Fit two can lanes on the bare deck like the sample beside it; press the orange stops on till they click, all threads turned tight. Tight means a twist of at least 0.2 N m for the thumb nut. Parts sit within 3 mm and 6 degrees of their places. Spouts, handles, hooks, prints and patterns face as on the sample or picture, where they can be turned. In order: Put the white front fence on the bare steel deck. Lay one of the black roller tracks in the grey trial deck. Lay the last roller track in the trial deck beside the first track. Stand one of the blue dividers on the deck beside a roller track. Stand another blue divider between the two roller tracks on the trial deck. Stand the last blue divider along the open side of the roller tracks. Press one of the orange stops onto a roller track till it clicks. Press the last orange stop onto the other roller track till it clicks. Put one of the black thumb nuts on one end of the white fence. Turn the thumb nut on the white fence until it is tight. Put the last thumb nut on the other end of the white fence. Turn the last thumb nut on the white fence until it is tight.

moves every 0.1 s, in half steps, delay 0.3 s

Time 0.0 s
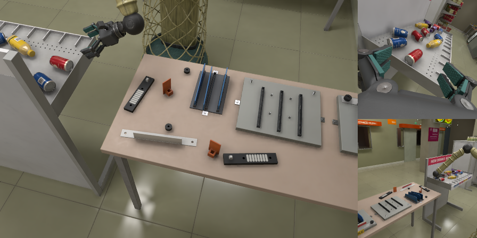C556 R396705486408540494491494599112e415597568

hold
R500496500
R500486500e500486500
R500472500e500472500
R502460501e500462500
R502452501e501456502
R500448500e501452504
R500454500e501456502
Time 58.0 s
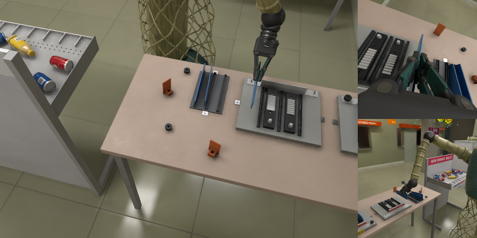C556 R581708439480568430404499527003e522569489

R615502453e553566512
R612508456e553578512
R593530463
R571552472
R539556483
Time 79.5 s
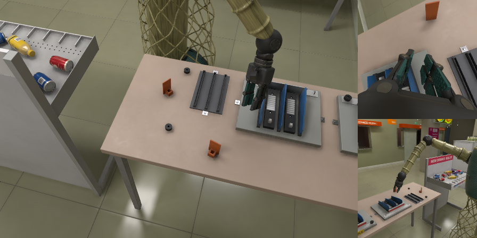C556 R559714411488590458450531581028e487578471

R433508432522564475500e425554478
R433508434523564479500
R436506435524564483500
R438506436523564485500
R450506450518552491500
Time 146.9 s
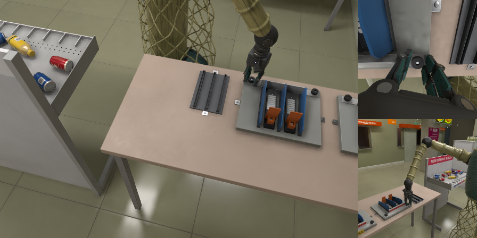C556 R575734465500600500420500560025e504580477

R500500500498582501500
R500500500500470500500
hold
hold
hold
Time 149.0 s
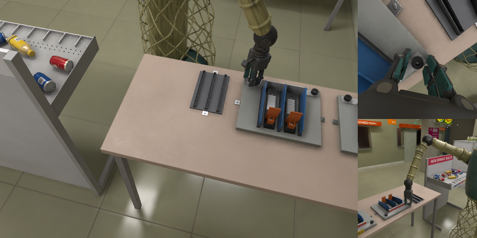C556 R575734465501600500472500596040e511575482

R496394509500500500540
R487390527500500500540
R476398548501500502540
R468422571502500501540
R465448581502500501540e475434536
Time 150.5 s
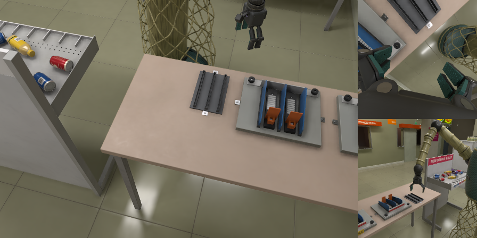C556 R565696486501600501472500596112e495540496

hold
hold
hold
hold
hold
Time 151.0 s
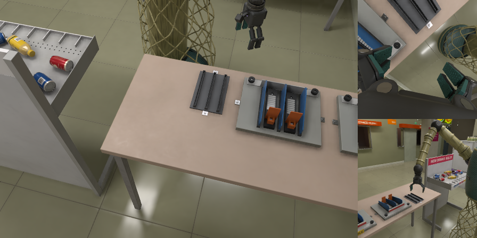C556 R565696486501600501472500596112e495540496

hold
hold
hold
hold
hold
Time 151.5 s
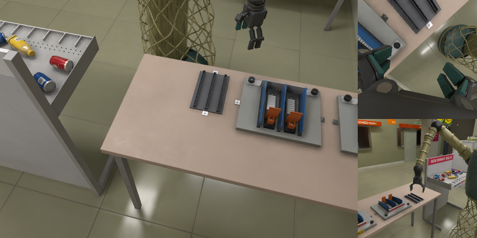C556 R565696486501600501472500596112e495540496

done
